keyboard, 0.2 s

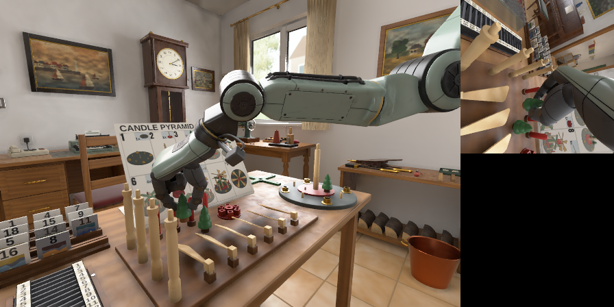R -107 179 442, -1 91 40, -100 0 -1, 11, tips 20 34 148, 22 74 150, 8 54 76, -14 51 67. Camera 273, 0 16 99, 100 1 0

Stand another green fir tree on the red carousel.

> d23 r25 w19 e3 x11
